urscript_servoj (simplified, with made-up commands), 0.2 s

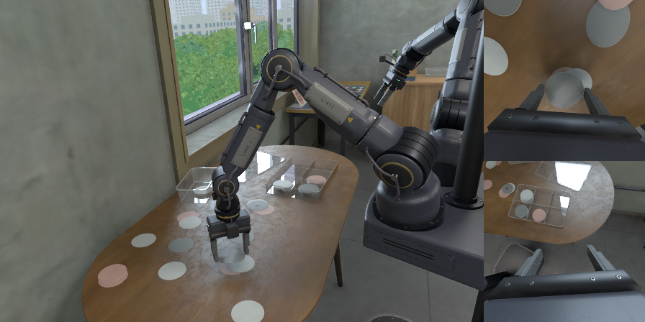R joints 71 9 28 95 14 57 -88, 398 -473 1064, 43 27 -86, 53 -84 0, 88. L joints 2 53 -41 97 28 30 -80, 436 400 797, 0 0 -100, -50 -87 0, 78. Torso joints 549. Base. Camera -168 956 1398, 65 -67 -37, -73 -68 -6
right: servoj([1.2467, 0.1608, 0.4839, 1.6652, 0.2493, 0.9926, -1.5284])
right: rq_move(50)
left: servoj([0.0311, 0.9233, -0.7110, 1.6980, 0.4842, 0.5296, -1.3895])
left: rq_move(74)
set_torso([0.549])
set_base([0.000, 0.000, 0.0000])

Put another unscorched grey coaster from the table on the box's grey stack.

left: servoj([-0.1007, 0.9338, -0.7179, 1.7579, 0.4918, 0.5076, -1.2869])
left: rq_move(75)
